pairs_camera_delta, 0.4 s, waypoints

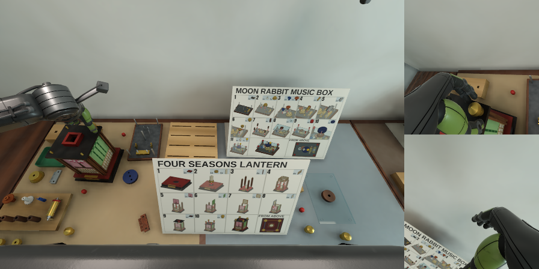R 290 -293 340, 0 58 82, 0 -82 58, 96, tips 15 -12 123, 21 106 124, 4 106 125, -13 107 122, -28 104 102. L -378 -32 591, 0 56 83, 67 61 -41, 37, tips 15 -21 124, 24 -72 126, 7 -73 126, -10 -40 67, -21 -40 59. Base. Head 0 55. Camera 683, 0 -57 -82

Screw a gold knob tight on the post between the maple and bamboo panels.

R: position x=+0 y=+0 z=+0 rotation rx=+0.0 ry=+0.0 rz=+0.1 thumb thumb_x=+0 thumb_y=+0 thumb_z=+0 index index_x=+0 index_y=+0 index_z=+0 middle middle_x=+0 middle_y=+0 middle_z=+0 ring ring_x=+0 ring_y=+0 ring_z=+0 | L: position x=+0 y=+0 z=+1 rotation rx=-0.3 ry=-27.1 rz=-39.3 grip=-1 thumb thumb_x=+0 thumb_y=+0 thumb_z=+0 index index_x=+0 index_y=-1 index_z=+0 middle middle_x=+0 middle_y=+0 middle_z=+0 ring ring_x=+0 ring_y=+0 ring_z=+0 little little_x=-1 little_y=+0 little_z=-1 | base forward=+0 left=+0 turn_left=+0.0 | head pan=-0.2 tilt=-0.1
